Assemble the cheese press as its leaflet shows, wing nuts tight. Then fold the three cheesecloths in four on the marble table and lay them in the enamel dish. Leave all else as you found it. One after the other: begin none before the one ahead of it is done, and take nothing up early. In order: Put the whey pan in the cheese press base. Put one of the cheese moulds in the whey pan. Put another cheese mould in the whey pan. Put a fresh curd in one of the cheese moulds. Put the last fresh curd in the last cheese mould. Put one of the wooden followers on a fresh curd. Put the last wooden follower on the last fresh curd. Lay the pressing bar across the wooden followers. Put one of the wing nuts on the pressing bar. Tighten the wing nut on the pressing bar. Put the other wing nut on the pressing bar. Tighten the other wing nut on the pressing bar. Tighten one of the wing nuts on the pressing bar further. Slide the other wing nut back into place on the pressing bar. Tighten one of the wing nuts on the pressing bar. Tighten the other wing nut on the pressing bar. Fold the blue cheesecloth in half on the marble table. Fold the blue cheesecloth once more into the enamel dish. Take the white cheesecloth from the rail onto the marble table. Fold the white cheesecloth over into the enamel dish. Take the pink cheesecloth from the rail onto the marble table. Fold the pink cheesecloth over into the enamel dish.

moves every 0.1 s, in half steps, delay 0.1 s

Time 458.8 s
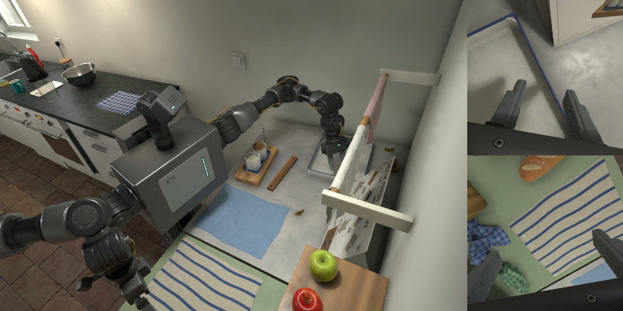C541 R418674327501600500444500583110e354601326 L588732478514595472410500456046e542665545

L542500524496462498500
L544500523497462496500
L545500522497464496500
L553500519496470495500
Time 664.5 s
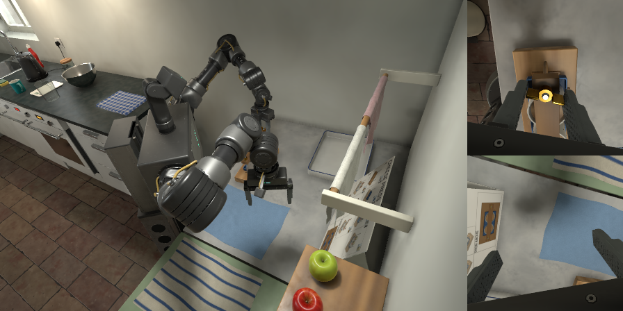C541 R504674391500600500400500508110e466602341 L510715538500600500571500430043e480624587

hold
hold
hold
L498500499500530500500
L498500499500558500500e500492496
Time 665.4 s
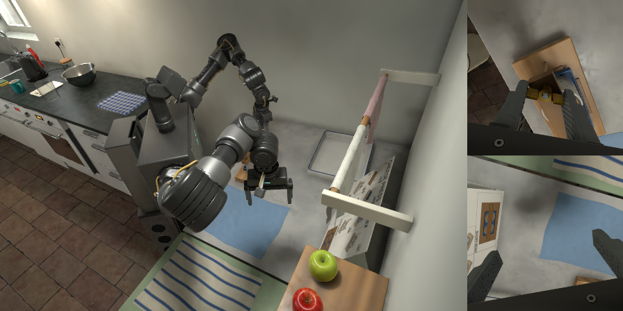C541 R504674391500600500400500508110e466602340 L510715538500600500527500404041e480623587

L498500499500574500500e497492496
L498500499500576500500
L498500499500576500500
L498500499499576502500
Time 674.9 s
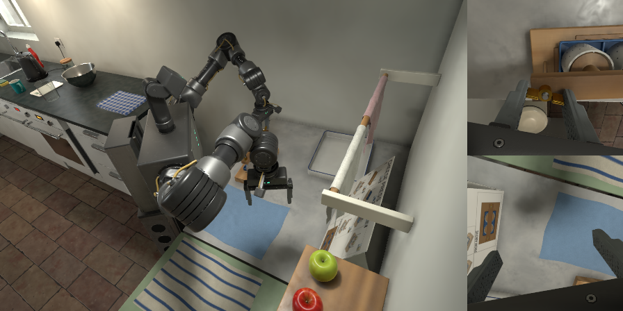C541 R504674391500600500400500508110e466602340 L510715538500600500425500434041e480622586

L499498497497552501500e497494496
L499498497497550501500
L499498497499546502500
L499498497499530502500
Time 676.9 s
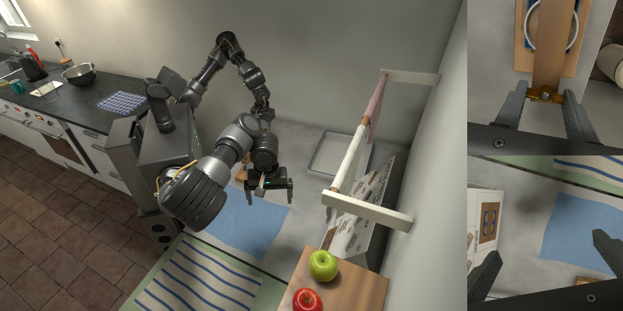C541 R504674391500600500400500508110e466602341 L511715538500600500420500560041e479620585

hold
L497498496499502502500
hold
hold
L497498496499500502517
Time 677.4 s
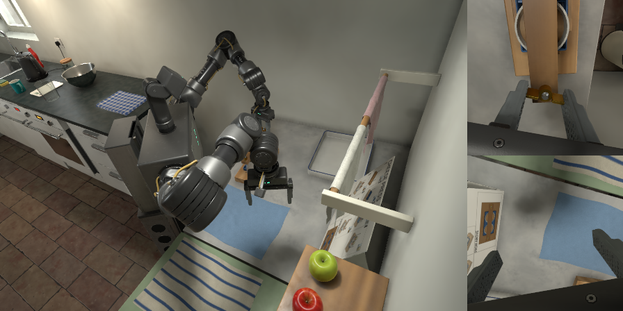C541 R504674391500600500400500508110e466602340 L511715538500600500429500570041e479619584

hold
hold
hold
L501500503500476500500
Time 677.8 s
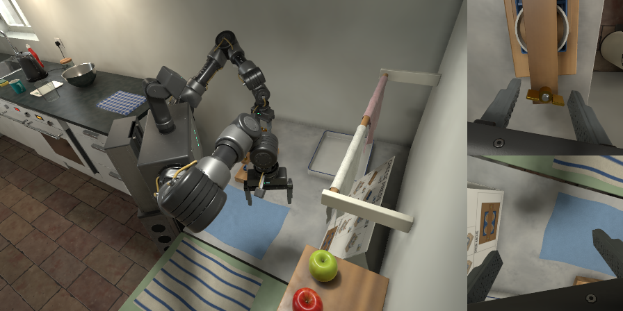C541 R504674391500600500400500508110e466602340 L510715537500600500429500570058e479619584

L501500503500434500500
L500500500500400500500
L498500499502388501500e502502501
L498500499502388501500
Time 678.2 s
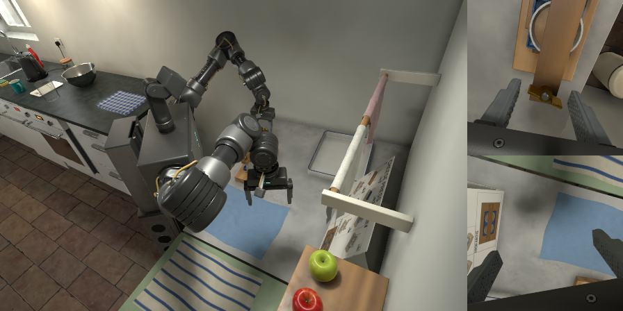C541 R504674391500600500400500508110e466602340 L510715538500600500404500529058e479620585

L500500500500388500500
L500500500500386500500e500506504
L499500502500388500500
L500500500503388499500
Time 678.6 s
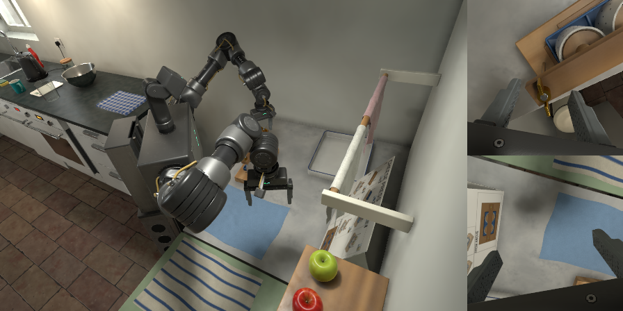C541 R504674391500600500400500508110e466602340 L510715538499600500408499462058e480621586

L500500500502388501500e502504501
L501500498500388500500
L500500500500386500500
L499500502502386501500e502504501
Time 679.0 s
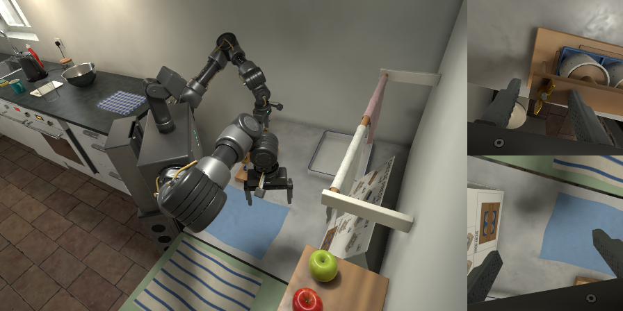C541 R504674391500600500400500508110e466602341 L511715537500600500470499405058e480623586

L499500502502388501500
L500498500503388499500
L498500499501388498500e501504503
L500500500500410500500
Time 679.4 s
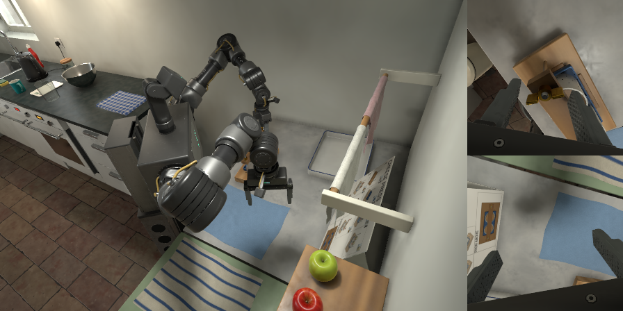C541 R504674391500600500400500508110e466602341 L510715538500600500547500411058e480624587

L500500500500452500500
hold
hold
hold
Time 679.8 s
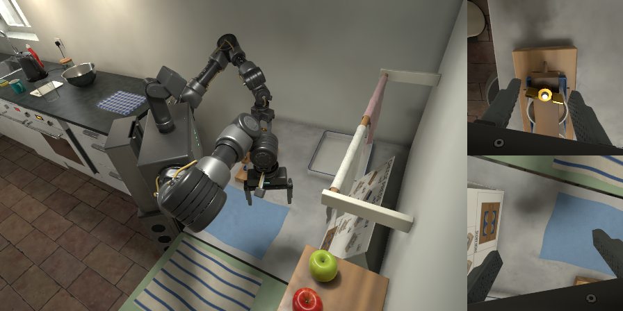C541 R504674391500600500400500508110e466602340 L510715538500600500572500430058e480624587

L500500500500500500491
L499500502
hold
hold
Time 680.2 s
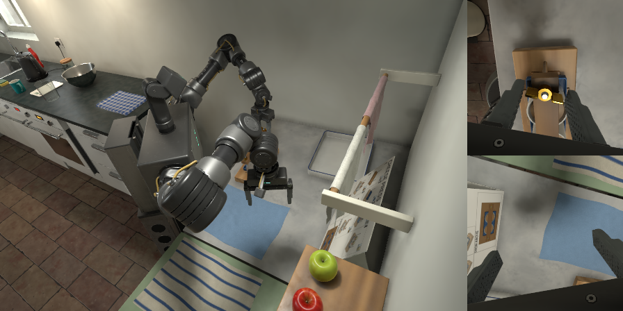C541 R504674391500600500400500508110e466602340 L510715538500600500572500430049e480624587

L500500500500500500494
hold
L500500500500500500492
hold
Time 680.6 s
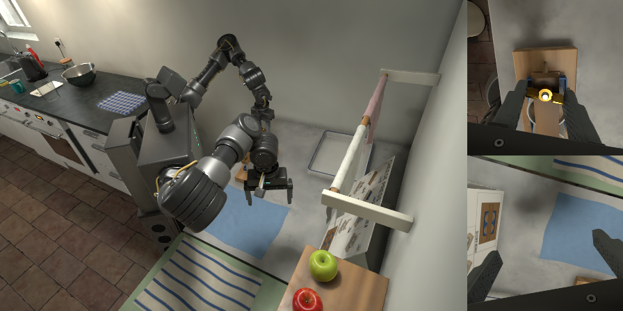C541 R504674391500600500400500508110e466602340 L510715538500600500572500430041e480624587

hold
hold
L500500500500520500500
L500500500500540500500
L500500500500550500500
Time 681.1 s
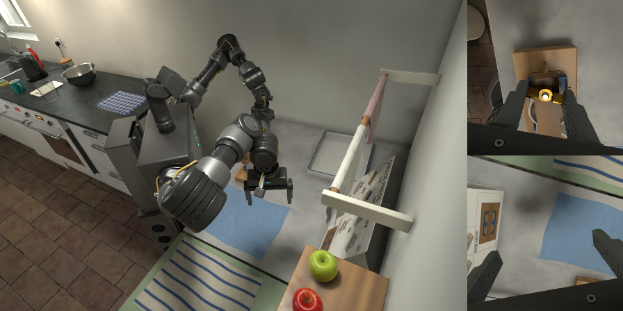C541 R504674391500600500400500508110e466602340 L510715538500600500562500422041e480624587

L500500500500550500500
L500500500499550502500e499494497
L500500500499550502500
L500500500500550500500
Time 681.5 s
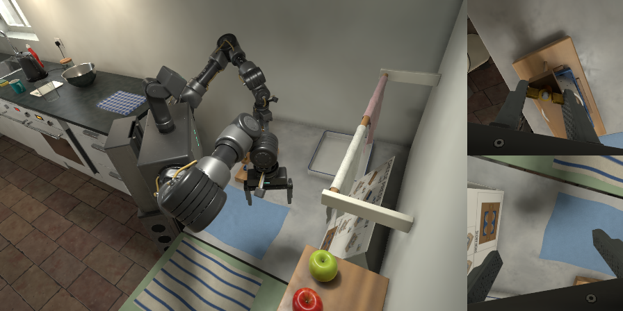C541 R504674391500600500400500508110e466602340 L510715538499600500531500405041e480623586

L500500500500550500500
L500500500500550500500
L500500500498550499500
L500500500498550499500e496494498
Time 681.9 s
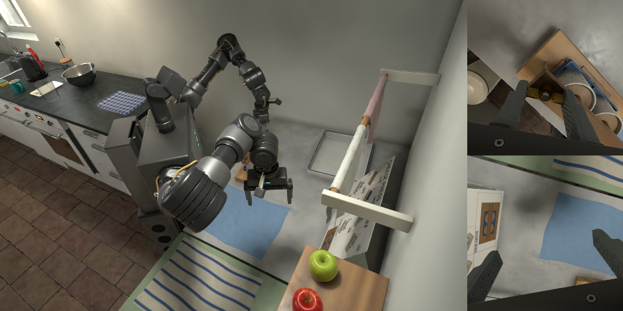C541 R504674391500600500400500508110e466602340 L510715538500600500497500400041e480623586

L500500500500546500500
L501500498500530500500
hold
hold
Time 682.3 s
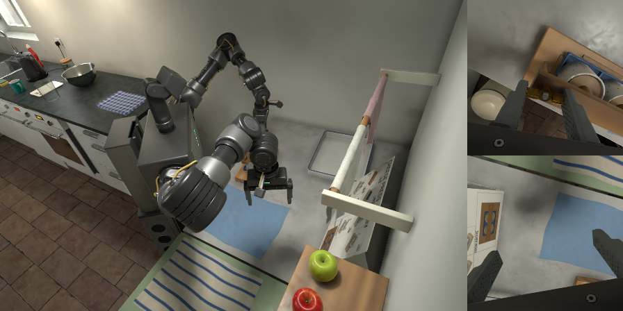C541 R504674391500600500400500508110e466602340 L510715538500600500475500403041e480622586

hold
L501500498498520499500
L500500500498540499500
L500500500499550502500
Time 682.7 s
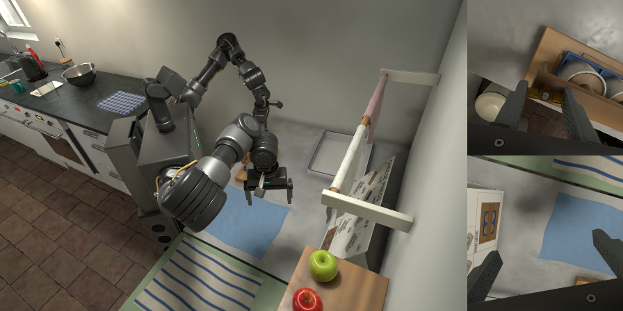C541 R504674391500600500400500508110e466602340 L510715538500600500463500407041e480622586

L501500498499550502500
L501500498497548501500
L501500498498550499500
L499500497498550499500e496494498
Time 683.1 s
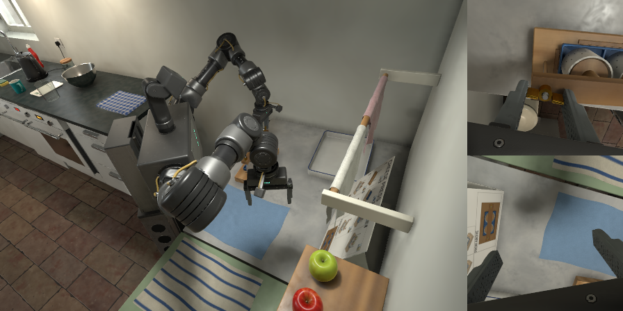C541 R504674391500600500400500508110e466602340 L510715538500600500434500425041e480622586

L499500497497550501500
L499500497497550501500
L499500497497550501500
L499500497499550502500
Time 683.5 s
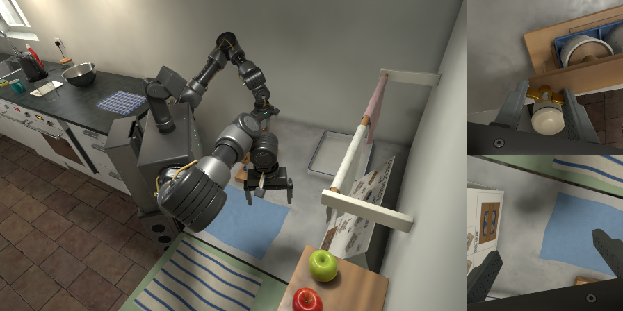C541 R504674391500600500400500508110e466602340 L510715538500600500412500453041e480621585

L499500497499546502500
L499500497499530502500
hold
L499500497499502502500
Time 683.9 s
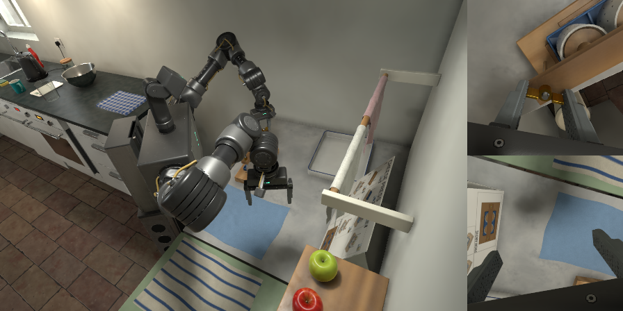C541 R504674391500600500400500508110e466602340 L510715538500600501404500473041e480621585

hold
hold
L499500497497518501500
L499500497497538501500e496494498
L499500497499550502500
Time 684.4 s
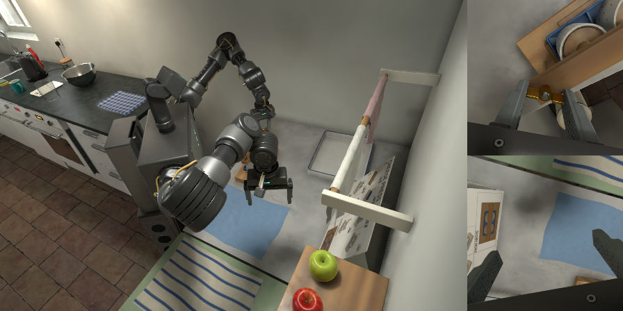C541 R504674391500600500400500508110e466602340 L510715538500600500402500481041e479621585

L499500497499550502500
L499500497499550502500
L499500497499550502500
L499500497499550502500
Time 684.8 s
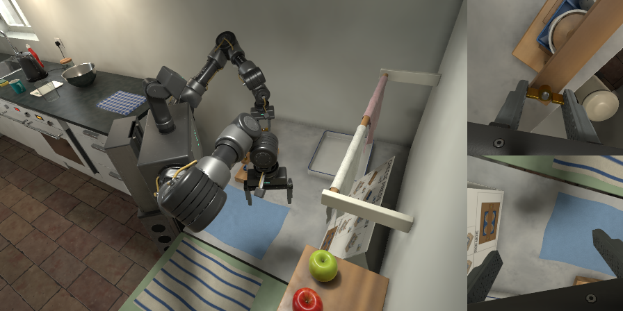C541 R504674391500600500400500508110e466602341 L511715538500600500401500512041e479620585

L499500497499550502500
L499500497499550502500
L498500499499550502500
L498500499499550502500e499496497
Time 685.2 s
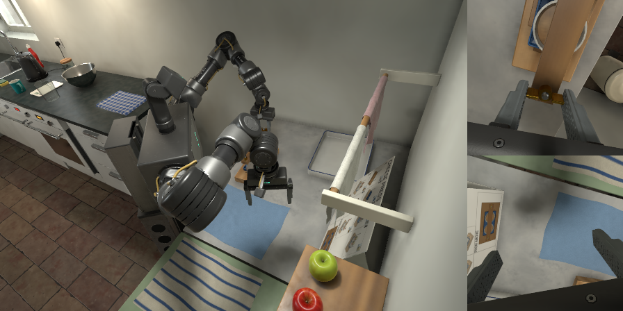C541 R504674391500600500400500508110e466602341 L511715538500600500413500549041e479620585

L498500499499546502500
L498500499499530502500
hold
hold
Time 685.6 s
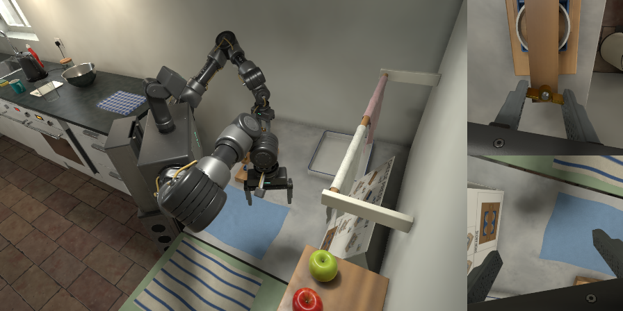C541 R504674391500600500400500508110e466602340 L511715538500600500429500570041e479620585

hold
L498500499500500500517
hold
hold
hold
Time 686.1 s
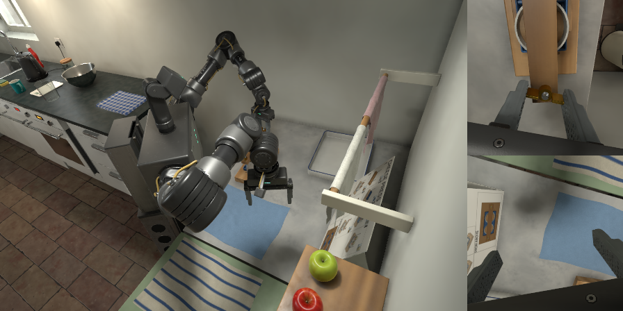C541 R504674391500600500400500508110e466602341 L510715538500600500429500570049e479620585

hold
hold
L500500500500476500500
L500500500500434500500
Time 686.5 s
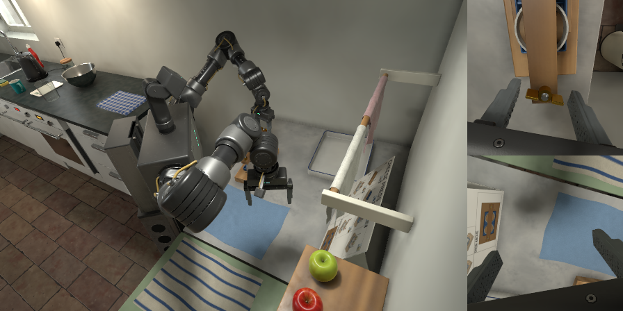C541 R504674391500600500400500508110e466602340 L510715538500600500428500570058e479620585

L500500500500402500500e500500500
L500500500500388500500
L500498500502388501500
L500500500502386501500
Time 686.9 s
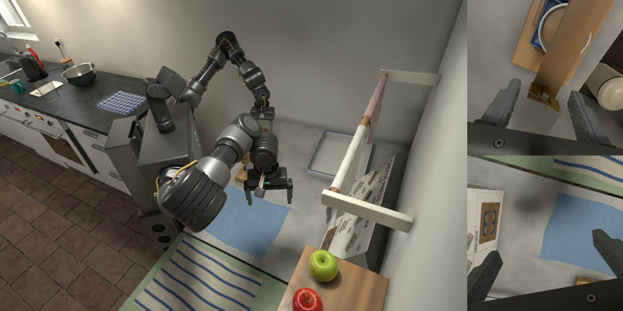C541 R504674391500600500400500508110e466602341 L510715538500600500402500521058e479620585

L500500500500388500500e501504503
L500500500500386500500
L500498500500386500500
L498500499502388501500
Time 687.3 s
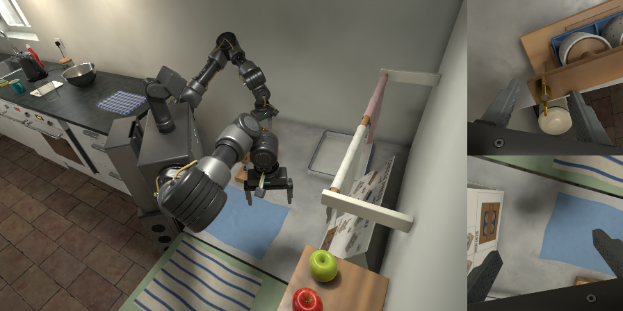C541 R504674391500600500400500508110e466602340 L510715538499600500423499437058e480622586

L500500500503388499500e502504501
L500500500503386499500
L500500500500388500500e499500502
L498500499500386500500
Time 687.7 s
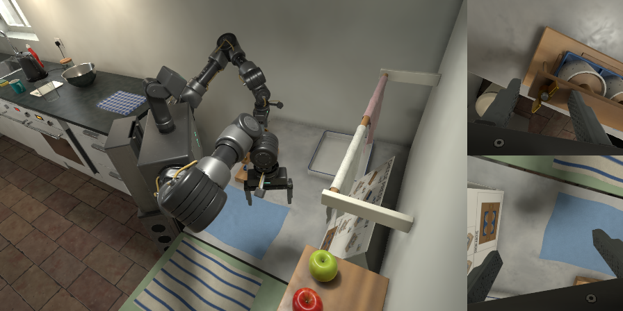C541 R504674391500600500400500508110e466602340 L511715538500600500480500402058e480623586

L500500500500386500500
L500500500500386500500
L500500500500410500500e499502502
L499500502502452501500
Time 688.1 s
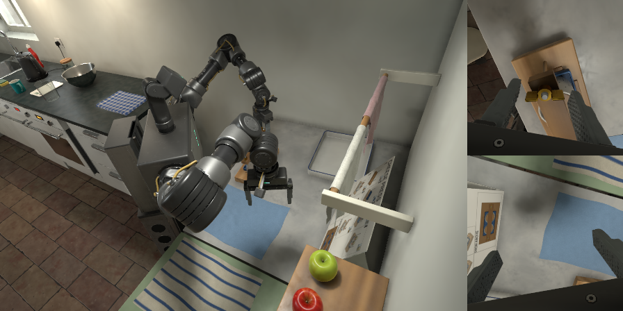C541 R504674391500600500400500508110e466602340 L511715538500600499562500422058e480624587

hold
hold
hold
L500500500500502500491
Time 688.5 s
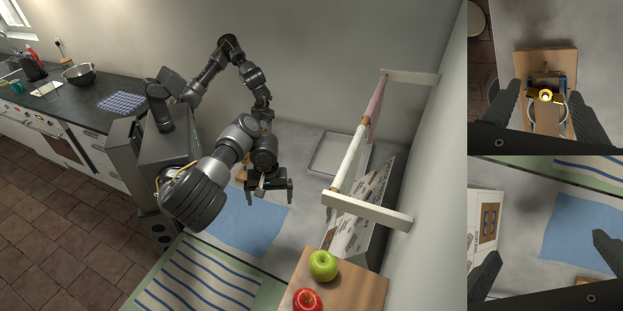C541 R504674391500600500400500508110e466602340 L510715538499600500572501430058e480624587

hold
hold
hold
L500502500500500500494
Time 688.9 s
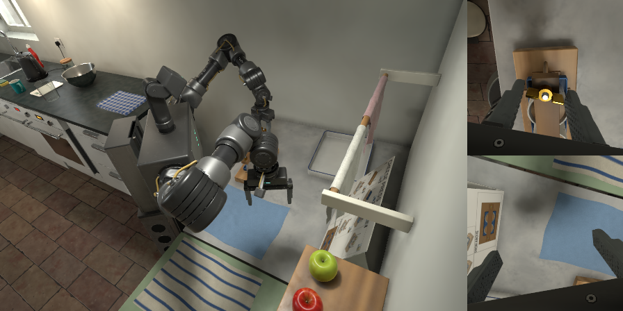C541 R504674391500600500400500508110e466602340 L510715538499600500571501430049e480624586

hold
L500500500500500500491
hold
hold
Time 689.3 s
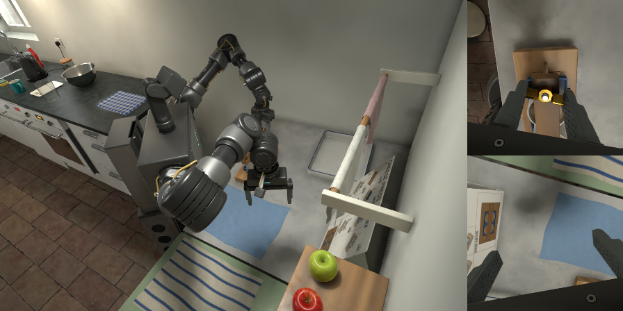C541 R504674391500600500400500508110e466602340 L510715538499600500571501430041e481624586

hold
L500500500498518499500
L500500500498538499504
L500500500498550499500
L500500500498552499500
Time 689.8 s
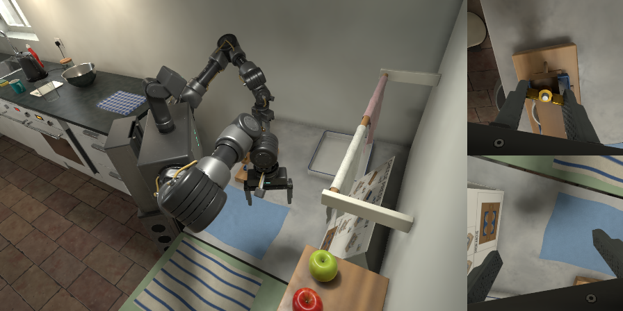C541 R504674391500600500400500508110e466602340 L510715538499600500555501417041e481624587

L500498500498550499500
L500498500498550499500
L500498500498550499500e496494498
L500498500498550499500
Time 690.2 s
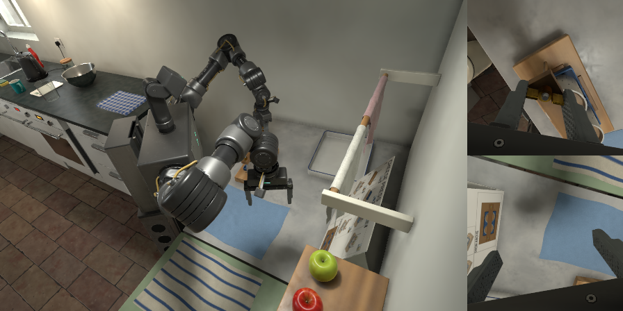C541 R504674391500600500400500508110e466602340 L510715538499600500523500403041e480623586

L500498500498550499500
L500498500498550499500
L501498498498550499500
L501498498498546499500
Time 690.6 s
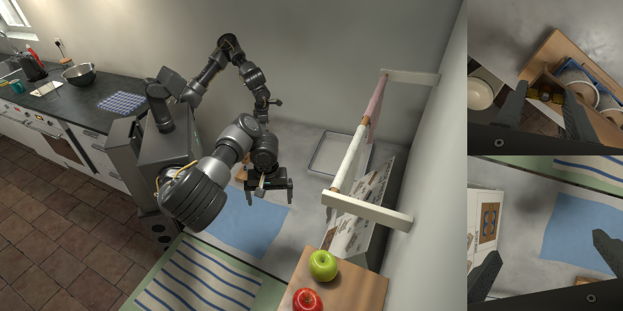C541 R504674391500600500400500508110e466602340 L510715538500600500488500401041e480623586

L499498497498530499500
hold
hold
hold
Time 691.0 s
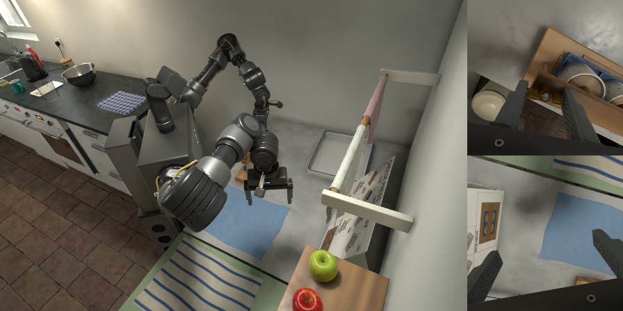C541 R504674391500600500400500508110e466602340 L510715538500600500475500403041e480623586

L498498499499520502500e496494498
L498498499499538502500
L498498499499548502500
L499498497497550501500
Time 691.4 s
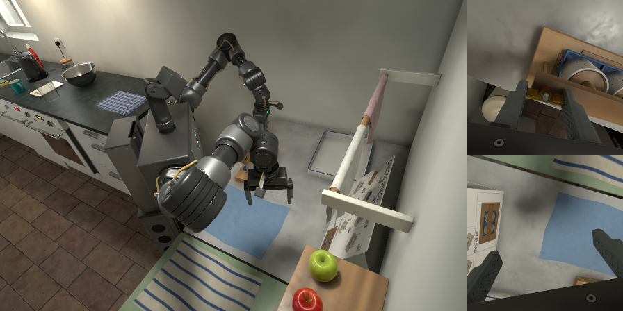C541 R504674391500600500400500508110e466602341 L510715538500600500455500410041e480622586

L499498497497550501500
L499498497497550501500
L499498497500550500500e498494499
L499498497497550501500
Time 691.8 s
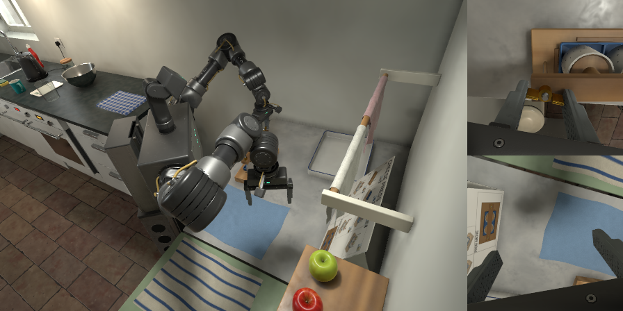C541 R504674391500600500400500508110e466602341 L510715538500600500430500428041e480622586

L499498497497550501500
L499498497499550502500
L499498497499550502500e499494497
L498498499500548500500
